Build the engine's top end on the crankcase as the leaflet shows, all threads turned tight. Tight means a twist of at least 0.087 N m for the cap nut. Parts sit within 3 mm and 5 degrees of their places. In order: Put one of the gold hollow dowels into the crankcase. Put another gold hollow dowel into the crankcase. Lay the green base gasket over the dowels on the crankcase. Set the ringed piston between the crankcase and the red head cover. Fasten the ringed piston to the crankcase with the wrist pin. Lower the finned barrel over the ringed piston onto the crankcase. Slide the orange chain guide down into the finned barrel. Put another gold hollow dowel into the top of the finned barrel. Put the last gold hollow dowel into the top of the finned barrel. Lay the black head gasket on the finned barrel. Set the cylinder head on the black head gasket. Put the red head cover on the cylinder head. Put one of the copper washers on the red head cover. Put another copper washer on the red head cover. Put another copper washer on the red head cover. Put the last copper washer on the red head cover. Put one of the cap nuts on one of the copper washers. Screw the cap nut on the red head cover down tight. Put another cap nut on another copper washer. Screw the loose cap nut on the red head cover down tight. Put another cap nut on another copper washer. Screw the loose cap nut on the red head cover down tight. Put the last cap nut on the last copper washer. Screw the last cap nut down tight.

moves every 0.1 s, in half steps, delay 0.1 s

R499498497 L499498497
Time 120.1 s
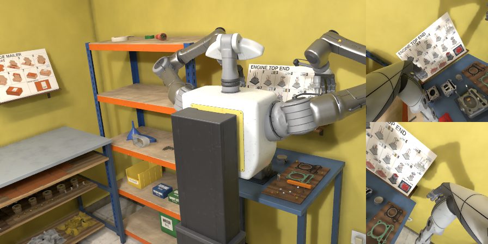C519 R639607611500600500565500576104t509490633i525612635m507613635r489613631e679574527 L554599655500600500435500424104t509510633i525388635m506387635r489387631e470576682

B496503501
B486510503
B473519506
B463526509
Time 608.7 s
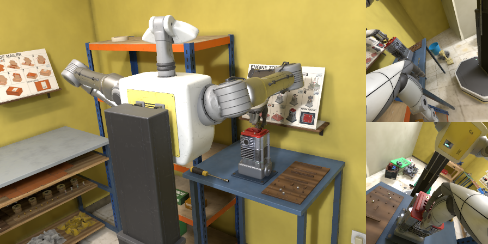C519 R581648643505599490428497431000t518541622i519564624m506547580r489543571e598577585 L450680649500600500406500535074t509510633i516388634m506453581r489457572e368566648

R502500494502566492500t500500501i500495500
R502500494505588491500t501503499i501496498e555480442 Le501504503
R504500495508602490500t501505498i501495497m500500498r500500498
R504500493508606490500t501508497i501495497m500500497r500500497e561460417
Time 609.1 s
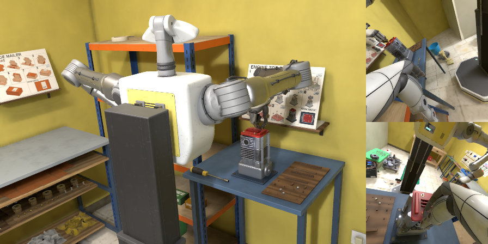C519 R581648643506599490403504477000t518542623i519562624m506547580r489543571e609572573 L450680649500600500406500535074t509510633i516388634m506453581r489457572e368566648

R502500492508608490500t501507498e550446417
R502500494509608490500t501507498m500500497r500501497e536436428
R502500494509594492500t501507498e514424452
R500500494508572496500
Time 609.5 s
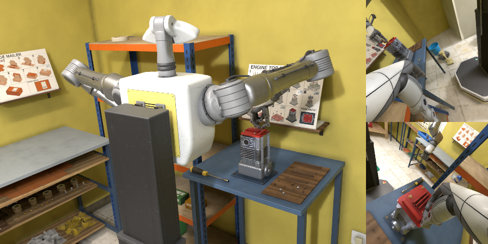C519 R582648643507599489417512554000t518542623i519562624m506547576r489544567e616556559 L450680649500600500406500535074t509510633i516388634m506453581r489457572e368566648

R499502496505554497500
R499502497504546495500e462420521
R499504497504544495500
R496504492503538499500e477462513
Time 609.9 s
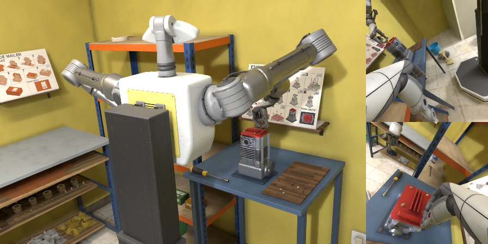C519 R582648643506599490446512583000t518542623i519561623m506547575r489544567e608538562 L451680649500600500406500535074t509510633i516388634m506453581r489457572e368566648

R496502492503532499500e536540468
R502504494503530497500t501508497m500501499r500500499e552566458
R504502495503528497500t501510496i500495498m500501498e540564469
R501502496503526497500i501493498r500500498
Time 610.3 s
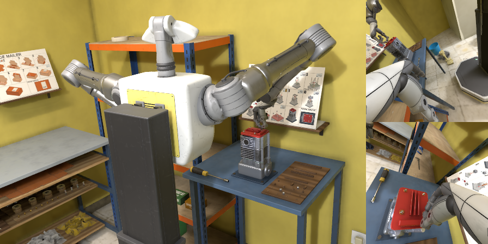C519 R581648643506599489465512593000t518542623i519561624m506547575r489544567e614544556 L451680649500600500406500535074t509510633i516388634m506453581r489457572e368566648

R501502498503528497500e522548484
R501502498503528497500t501511495i501491496m500500498r500501498
R501504496503532497500
R501504496504560495500t502513494i502491495m500500497r500501498
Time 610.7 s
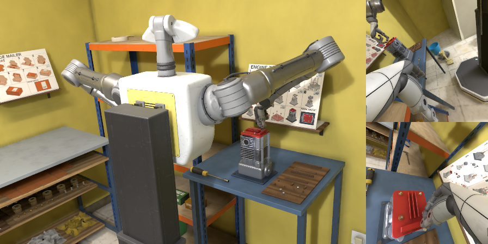C519 R581648643506599490488511599000t518542623i519561624m507548572r489545564e619555552 L450680649500600500406500535074t509510633i516388634m506453581r489457572e368566648

R501504496505590491500e495542530
R499502496508604490500t502514494i502489495m500501497r500501498e474528559
R499502497508608488500
R498502499506608487500e451518587
